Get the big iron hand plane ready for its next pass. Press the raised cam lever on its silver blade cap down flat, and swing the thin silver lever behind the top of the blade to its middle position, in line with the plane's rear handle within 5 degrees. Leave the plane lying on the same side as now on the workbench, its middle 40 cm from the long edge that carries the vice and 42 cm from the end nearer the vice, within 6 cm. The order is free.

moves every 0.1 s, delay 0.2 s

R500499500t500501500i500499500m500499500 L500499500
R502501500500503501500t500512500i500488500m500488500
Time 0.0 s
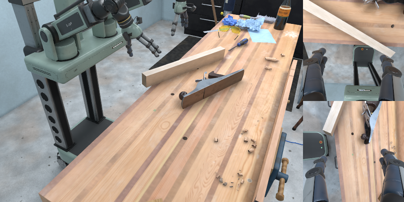C537 R490618493542590512580470448126t500425646i512574647m488574647e447574499 L537623576500600500449500414126t500575645i512426647m488426647e515572584

R505505500501508502500
R510511500503518504500t500510499i500490499m500490499
R517518501504529506500t500507499i500490499m500490499
R523524502505540506500t500506500i500490500m500490500
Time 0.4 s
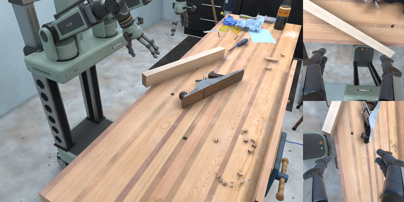C537 R492620493541591509576472441107t500437646i512561647m488561647e448575500 L537623576500600500449500414126t500575645i512426647m488426647e515572584

R529529503505548506500t500506500i500495500m500495500
R532531505504553504500t500506500i500496500m500496500
R534531507503555501500t500499500i500496500m500496500
R535530511501556496500t500511501i500486500m500486500
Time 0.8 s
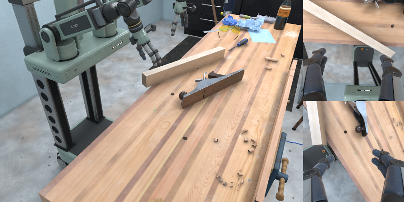C537 R500629493535594495538481409091t500444646i512553647m488553647e458581507 L537623576500600500449500414126t500575645i512426647m488426647e515572584

R536528514500556492500t500503500i500499500m500499500
R538526518499555487500t500510500i500495500m500495500
R539524522498554482500t500498499i500506500m500506500
R539523524498549478500
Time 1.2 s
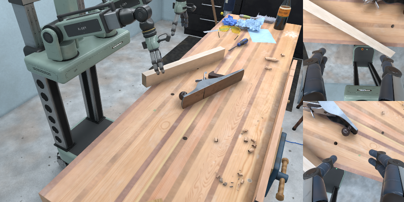C537 R513640497530592474474482405079t500451646i512547647m488547647e471590519 L537623576500600500449500414126t500575645i512426647m488426647e515572584

R537522524498543476500
R532521519499533479500
R526520512499524483500
R518517504500514489500
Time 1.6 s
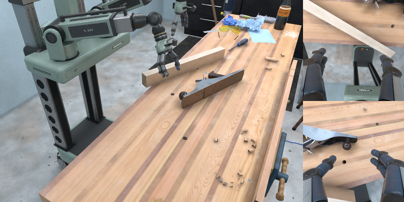C537 R525647504533583455426493433085t500448645i512551647m488551647e480600534 L537623576500600500449500414126t500575645i512426647m488426647e515572584

R511513499
R505507497500502498500
hold
hold
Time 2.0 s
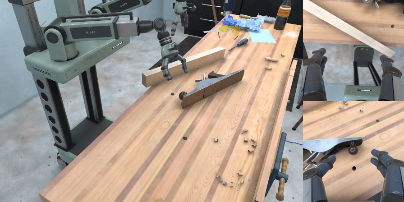C537 R531652505535579450418500442085t500448645i512551647m488551647e484606537 L537623576500600500449500414126t500575645i512426647m488426647e515572584

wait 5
R500503499t500510500i500493500m500493500
R502510497t500514500i500488500m500488500
R504521494i500488500m500488500
R507530492t500499500i500499500m500499500
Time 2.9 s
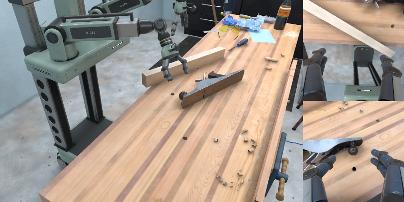C537 R531653505535579450418500442077t500453645i512548647m488548647e484607537 L537623576500600500449500414126t500575645i512426647m488426647e515572584

R509535490t500513498i500489499m500489499
R511536488t500505499i500495499m500495499
R511533486t500518497i500486498m500486498
R511529485t500495501i500502500m500502500
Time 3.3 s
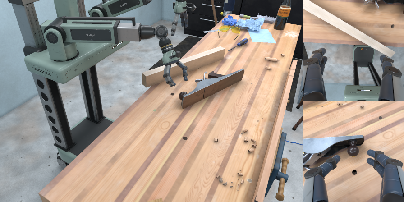C537 R533663502535579450418500443056t500464645i512537646m488537646e487615534 L537623576500600500449500414126t500575645i512426647m488426647e515572584

R509524486i500504501m500504501
R508518488i500506501m500506501
R505512491
R503507495t500499500
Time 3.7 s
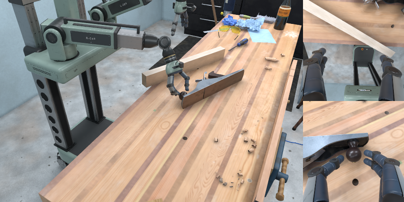C537 R537673497535579450418500443054t500464645i512536646m488536646e491623530 L537623576500600500449500414126t500575645i512426647m488426647e515572584

hold
R500501499
hold
hold
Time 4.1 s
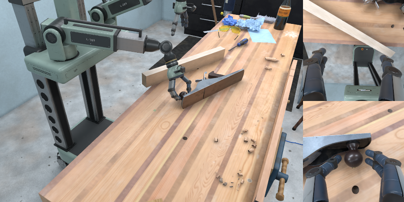C537 R538676495535579450418500443058t500462645i512537646m488537646e492625529 L537623576500600500449500414126t500575645i512426647m488426647e515572584

Rt500512500i500488500m500488500
hold
Rt500512500i500488500m500488500
Rt500502500i500499500m500499500
Rt500512496i500493498m500493498
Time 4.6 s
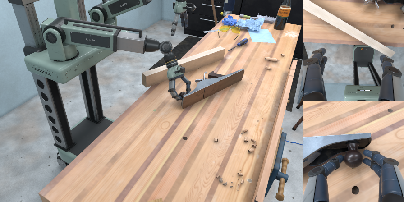C537 R538676495535579450418500442040t500470646i512528647m488528647e492625529 L537623576500600500449500414126t500575645i512426647m488426647e515572584

Rt500524490i500484494m500483494
Rt500533485i500477491m500476491
Rt500531486i500478492
Rt500532486i500476492m500475492
R499499500500500500500
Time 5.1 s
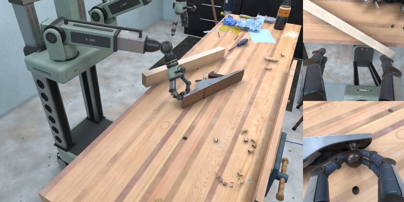C537 R538676495535579450418500443036t500473645i512525646m488526646e492625529 L537623576500600500449500414126t500575645i512426647m488426647e515572584

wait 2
R498499497
R496499494500499500500
R493499488500497500500
R489499480500496500500
R484499471500495500500
R480499463499494500500i500480493m500478492
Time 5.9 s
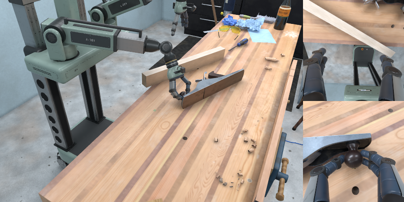C537 R538676494536579451419500441035t500471645i512524646m488524646e490625527 L537623577500600500449500414126t500575645i512426647m488426647e515572584

R476499456499493501500
R472499450499492501500t500536485i500482493m500480493
R471499446500492501500
R470499444500492500500
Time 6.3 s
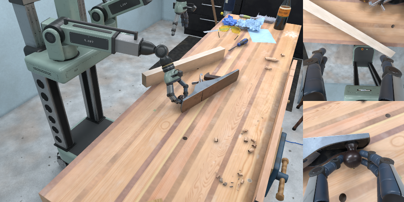C537 R533676484540579454424501435035t500470645i512522646m488523646e483625516 L537623577500600500449500414126t500575645i512426647m488426647e515572584

R469499443499493501500i500480492m500479492
R469499443499493500500
R470499443499494501500
R470499443499494500500
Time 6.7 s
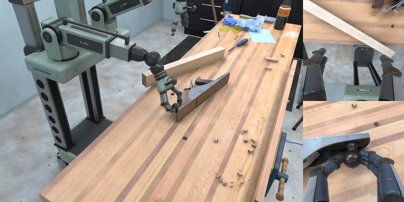C537 R524676467544579458431501428035t500470645i512522646m488523646e474624501 L537623576500600500449500414126t500575645i512426647m488426647e515572584

R470499443499495500500
R470499443499495500500
R470499443499496501500
R470499443499496501500
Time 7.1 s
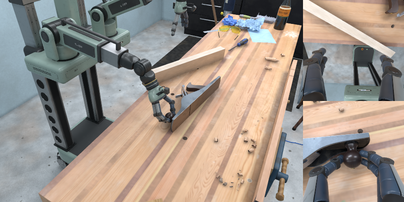C537 R516676450548579462437501423035t500470645i512522646m488523646e465625485 L537623576500600500449500414126t500575645i512426647m488426647e515572584

R470499443499496501500
R471499443499496500500
R471499443499497500500
R471499443499497500500
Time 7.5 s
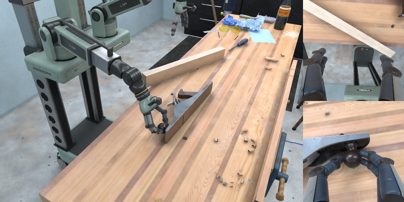C537 R507676433550579465441501419035t500470645i512522645m488523646e458625469 L537623576500600500449500414126t500575645i512426647m488426647e515572584

R470499443
R470499443499498500500
R470499443498498501500
R471499444498498501500
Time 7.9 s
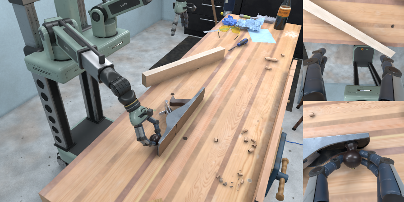C537 R499676416551579467445501417035t500469645i512521645m488522646e452625453 L537623577500600500449500414126t500575645i512426647m488426647e515572584

R473499449
R476499454499499500500
R479499462499499500500
R482499467
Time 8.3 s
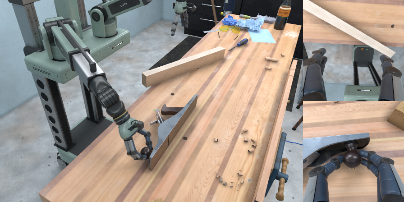C537 R491676400552579469447501415035t500469645i512521645m488522646e446625439 L537623576500600500449500414126t500575645i512426647m488426647e515572584

R486499476
R489499481
R492499487
hold
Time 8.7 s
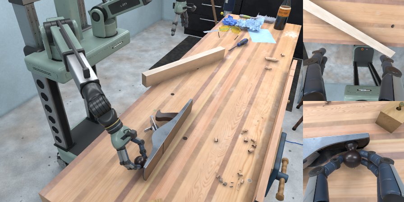C537 R487676391553579469449501414035t500470645i512522645m488522646e443625431 L537623576500600500449500414126t500575645i512426647m488426647e515572584

hold
hold
R498499496t500528491i500485495m500484495
Rt500510498i500495499m500494499
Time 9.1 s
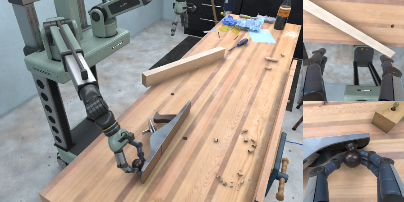C537 R486676390553579469449501414035t500470645i512522645m488523646e442625430 L537623576500600500449500414126t500575645i512426647m488426647e515572584

Rt500499500i500501500m500501500
Rt500497500i500503500m500503500
Rt500496500i500505500m500505500
Rt500486500i500520501m500520501
Rt500476499i500526501m500525501
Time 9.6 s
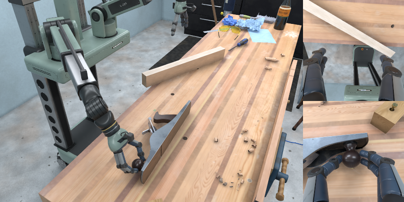C537 R485676389552579469448500414044t500464646i512524646m488525646e442625430 L537623576500600500449500414126t500575645i512426647m488426647e515572584

Rm500521500
Rt500494499
Rt500503500
R500499501i500502500m500502500
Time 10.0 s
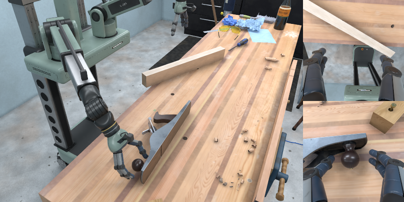C537 R485676388552579468448500415089t500443645i512549647m488549647e442625430 L537623576500600500449500414126t500575645i512426647m488426647e515572584

R498497502
R496493503i500501500
R492486505
R489480508499499501500
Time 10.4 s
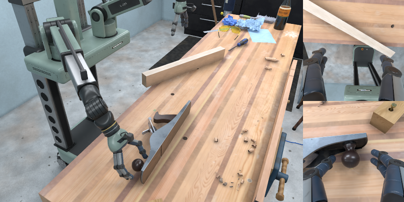C537 R485675389552579468448500415086t500447645i512550647m488551647e442624431 L537623576500600500449500414126t500575645i512426647m488426647e515572584

R488476515497495503500
R490474522493490505500
R496475532487482510500
R503476539482474514500
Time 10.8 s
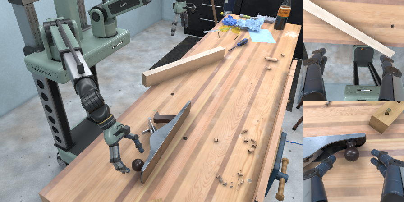C537 R481668393552579468452496412086t500448645i512551647m488551647e439618435 L537623576500600500449500414126t500575645i512426647m488426647e515572584

R508479546478468518500
R510481549475464520500
R510482550474463521500
R508482550474462521500
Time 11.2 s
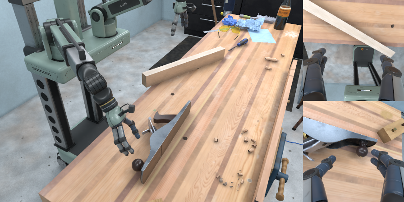C537 R482661407548581466487468406086t500448645i512551647m488551647e441612450 L537623576500600500449500414126t500575645i512426647m488426647e515572584

R506483548475464520500
R505485546476466519500
R505488540480471516500
R506491534484478513500
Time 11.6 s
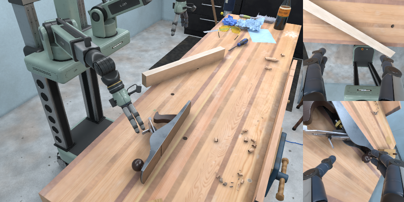C537 R485655424544581461535444425086t500448645i512551647m488551647e443607468 L537623576500600500449500414126t500575645i512426647m488426647e515572584

R506496525490486508500
R507499518495493504500
R506501511
R504501507500499501500
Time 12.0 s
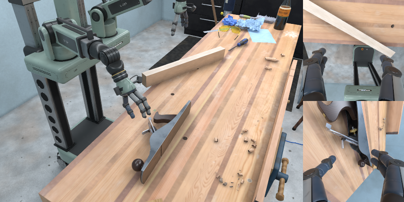C537 R487653434543580458556439444086t500448645i512551647m488551647e444606478 L537623576500600500449500414126t500575645i512426647m488426647e515572584

R502501503
hold
hold
hold
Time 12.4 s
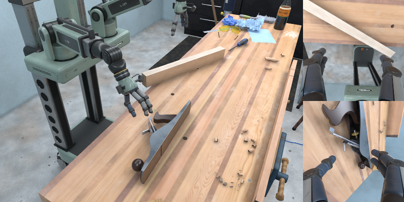C537 R488654435543580458557440444086t500448645i512551647m488551647e445607479 L537623576500600500449500414126t500575645i512426647m488426647e515572584

R502504499
R504510497
R507520493
R509527490
R513529487
